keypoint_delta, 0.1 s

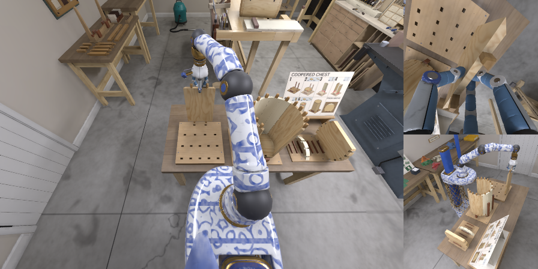R -12 519 640, -1 100 0, -1 0 100, 5, tips 0 -19 146, 3 4 145, -7 4 144. Base. Head 0 58. Camera 861, 0 85 53, 100 0 0

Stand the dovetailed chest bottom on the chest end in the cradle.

R502498496500501485500501516t500525485i474483475m527485477 B500500500
